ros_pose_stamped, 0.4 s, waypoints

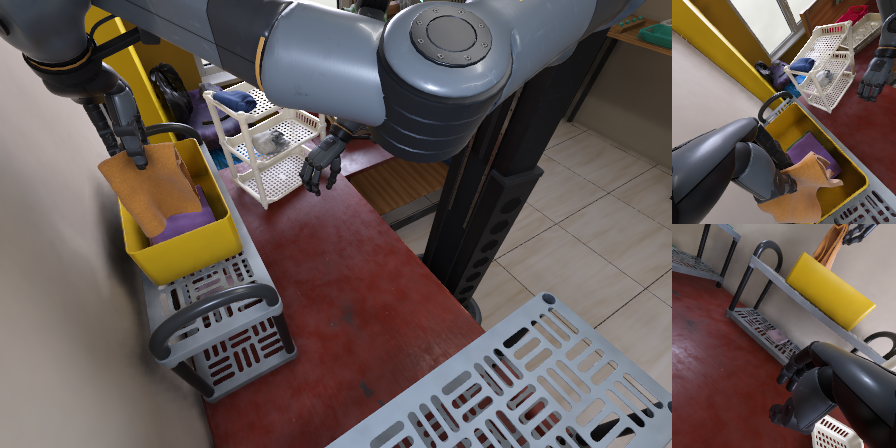R 334 -113 137, 18 12 -98, 92 34 21, 28, tips 17 24 123, 26 69 125, 6 69 124, -15 69 121. L 647 72 464, 1 21 -98, -14 97 21, 5, tips 15 -29 125, 24 -50 125, 6 -51 125, -13 -48 121. Base. Camera 500 534 743, -19 -63 -75, -94 33 -3
right_pose: {position: {x: 0.3341, y: -0.1133, z: 0.1368}, orientation: {x: 0.567, y: 0.817, z: 0.099, w: 0.040}}
right_gripper: {position: 0.0282}
right_thumb: {thumb_x: 0.0167, thumb_y: 0.0244, thumb_z: 0.1234}
right_index: {index_x: 0.0255, index_y: 0.0691, index_z: 0.1245}
right_middle: {middle_x: 0.0056, middle_y: 0.0692, middle_z: 0.1244}
right_ring: {ring_x: -0.0146, ring_y: 0.0691, ring_z: 0.1211}
left_pose: {position: {x: 0.6474, y: 0.0718, z: 0.4641}, orientation: {x: -0.070, y: 0.992, z: 0.107, w: 0.014}}
left_gripper: {position: 0.0049}
left_thumb: {thumb_x: 0.0151, thumb_y: -0.0292, thumb_z: 0.1248}
left_index: {index_x: 0.0237, index_y: -0.0497, index_z: 0.1247}
left_middle: {middle_x: 0.0056, middle_y: -0.0514, middle_z: 0.1254}
left_ring: {ring_x: -0.0126, ring_y: -0.0478, ring_z: 0.1208}
base: {forward: 0.0000, left: 0.0000, turn_left: 0.000}

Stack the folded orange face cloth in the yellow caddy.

right_gripper: {position: 0.0287}
right_thumb: {thumb_x: 0.0167, thumb_y: 0.0245, thumb_z: 0.1234}
right_index: {index_x: 0.0260, index_y: 0.0695, index_z: 0.1241}
right_middle: {middle_x: 0.0056, middle_y: 0.0696, middle_z: 0.1238}
right_ring: {ring_x: -0.0144, ring_y: 0.0692, ring_z: 0.1211}
left_pose: {position: {x: 0.6479, y: 0.0689, z: 0.4419}, orientation: {x: -0.070, y: 0.989, z: 0.128, w: 0.013}}
left_gripper: {position: 0.0000}
left_thumb: {thumb_x: 0.0186, thumb_y: -0.0547, thumb_z: 0.1164}
left_index: {index_x: 0.0227, index_y: -0.0369, index_z: 0.1197}
left_middle: {middle_x: 0.0056, middle_y: -0.0443, middle_z: 0.1221}
left_ring: {ring_x: -0.0130, ring_y: -0.0473, ring_z: 0.1206}
